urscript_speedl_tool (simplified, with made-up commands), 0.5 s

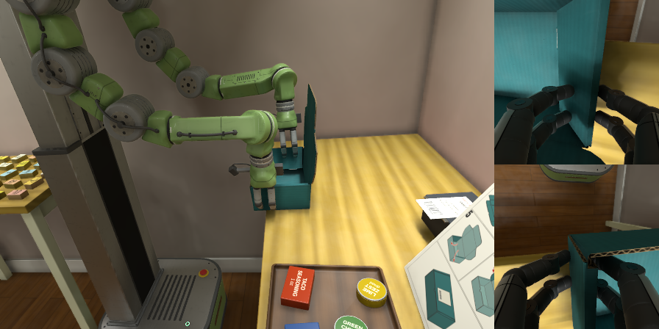R 5 495 743, 2 98 20, 9 -20 98, 7, tips 18 -13 144, 18 10 144, -18 10 144, -18 -13 144. L 100 453 965, 3 98 -18, 8 17 98, 25, tips 18 31 146, 18 -11 144, -18 -13 144, -18 30 146. Base. Camera 521, -5 44 89, 99 10 0

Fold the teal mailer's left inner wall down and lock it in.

right: speedl(in_tool([0.000, -0.001, 0.000, 0.00, 0.00, 0.00]), a=5)
right: rq_move(255)
right: set_thumb([0.000, 0.000, 0.000])
right: set_index([0.000, -0.002, 0.000])
right: set_middle([0.000, 0.000, 0.000])
right: set_ring([0.000, 0.000, 0.000])
left: speedl(in_tool([0.000, 0.000, 0.003, -0.01, 0.00, 0.00]), a=5)
left: rq_move(189)
left: set_thumb([0.001, 0.006, 0.001])
left: set_index([0.000, -0.007, 0.002])
left: set_middle([0.000, -0.006, 0.003])
left: set_ring([0.000, 0.007, 0.001])
set_base([0.000, 0.000, 0.000])
